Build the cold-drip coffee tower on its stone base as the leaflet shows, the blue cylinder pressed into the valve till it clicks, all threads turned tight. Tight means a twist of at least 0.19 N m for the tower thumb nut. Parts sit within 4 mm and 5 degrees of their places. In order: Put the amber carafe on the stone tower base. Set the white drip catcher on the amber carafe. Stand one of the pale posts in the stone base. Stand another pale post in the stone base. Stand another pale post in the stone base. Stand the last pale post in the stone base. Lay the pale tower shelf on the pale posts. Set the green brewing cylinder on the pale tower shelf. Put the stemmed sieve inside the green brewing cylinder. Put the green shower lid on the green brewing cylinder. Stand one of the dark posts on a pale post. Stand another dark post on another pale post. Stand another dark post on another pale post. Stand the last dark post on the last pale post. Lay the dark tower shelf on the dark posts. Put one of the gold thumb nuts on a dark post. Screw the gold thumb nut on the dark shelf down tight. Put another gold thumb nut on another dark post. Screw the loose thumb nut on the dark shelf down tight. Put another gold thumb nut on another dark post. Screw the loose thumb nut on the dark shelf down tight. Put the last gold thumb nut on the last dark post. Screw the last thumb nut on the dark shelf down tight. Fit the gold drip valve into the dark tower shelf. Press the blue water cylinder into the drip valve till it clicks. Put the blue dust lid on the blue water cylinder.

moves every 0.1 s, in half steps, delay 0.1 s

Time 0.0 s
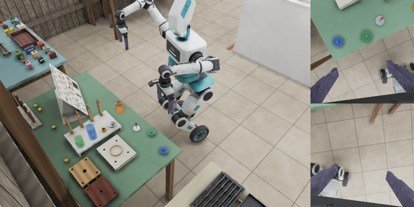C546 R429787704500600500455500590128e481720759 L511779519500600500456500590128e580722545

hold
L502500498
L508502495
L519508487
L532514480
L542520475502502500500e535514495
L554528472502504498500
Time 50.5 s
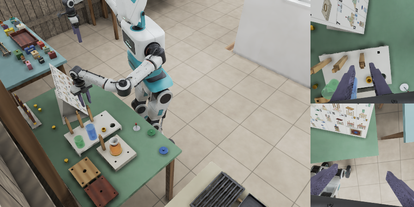C546 R351744666500600499453500588128e401677723 L381794538500600500575500566038e452737515

L500578500502500502500
L500578500
L500564500
L500546502500500500462
L500524500
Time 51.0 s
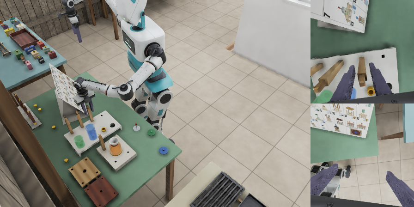C546 R351744666500600500453500588128e401678723 L381814538500600500575500566038e453746516

L500508500
hold
hold
hold
L500496500
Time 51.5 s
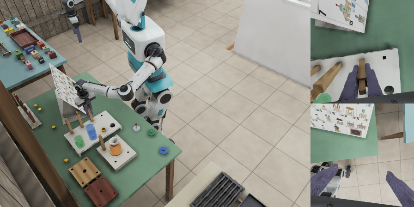C546 R351744666500600500453500588128e401678723 L381817538500600500575500566017e453747517

L500478500
L500456500
L500440498
L500428498
L499410486500494500500
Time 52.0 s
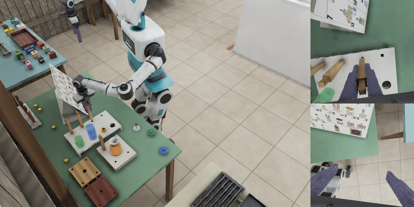C546 R351744666500600500453500588128e401678723 L381807538500600500575500566017e453744515

L500402468500486500500e503448486
L503414436500474498500
L503432408500462498500
L504442396500458500500
L504444394500458500500
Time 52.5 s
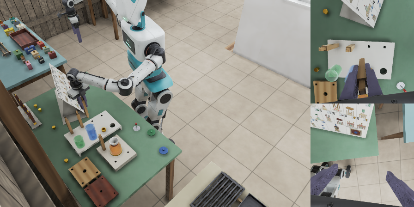C546 R351744666500600500453500588128e401677723 L382785522500600501558499582017e454732512

L508448392498458500500
L513452391498456500500
L525466390498450500500
L539482391498446500500
L556506398498446500500e542492475
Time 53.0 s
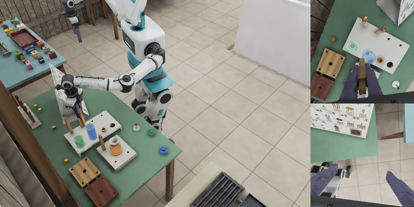C546 R351744666500600499453500588128e401677723 L386773492500600501517499599017e456724510

L567526409498448500500
L576546424498450500500
L581560438500452500500
L584566446500456500500
L586570453500458500500
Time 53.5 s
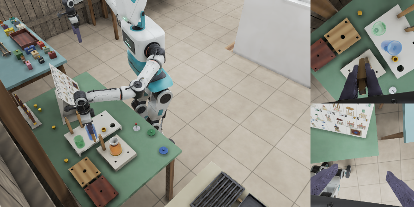C546 R351744666500600499453500588128e401677723 L406783470500600500469500595017e472728502

L584572456500460500500
L584572456500460500500
L575574460500462500500
L563576467500468500500
L540566479500480500500
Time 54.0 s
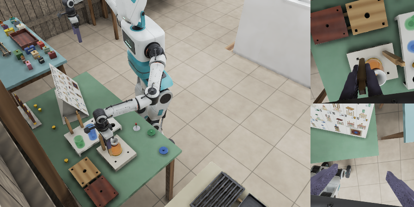C546 R351744666500600499453500588128e401677723 L428804459500600500437500577017e492736497

L517548491500492500500
L504526498
L500508500
hold
hold
L500504500
